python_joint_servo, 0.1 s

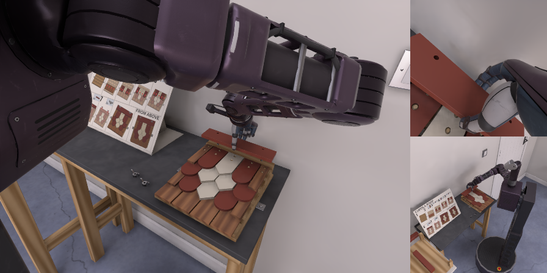R joints 57 65 -86 107 29 -60 83, 488 -300 100, 0 0 -100, 94 -35 0, 51, tips 13 7 105, 19 71 105, 5 71 106, -8 35 47, -18 35 43. Torso joints 768. Base. Camera -153 -272 475, 86 11 -50, 16 -98 6
arm.servo_j([1.001, 1.134, -1.494, 1.869, 0.513, -1.044, 1.447])
arm.gripper.move(0.051)
arm.move_thumb(0.013, 0.007, 0.105)
arm.move_index(0.019, 0.071, 0.105)
arm.move_middle(0.005, 0.071, 0.106)
arm.move_ring(-0.008, 0.035, 0.047)
arm.move_little(-0.018, 0.035, 0.043)
torso.move(0.768)
base.move(0.000, 0.000, 0.000)

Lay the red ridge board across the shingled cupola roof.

arm.servo_j([0.990, 1.124, -1.490, 1.857, 0.501, -1.060, 1.476])
arm.gripper.move(0.036)
arm.move_thumb(0.014, 0.027, 0.102)
arm.move_index(0.019, 0.062, 0.104)
arm.move_middle(0.005, 0.061, 0.103)
arm.move_ring(-0.008, 0.036, 0.047)
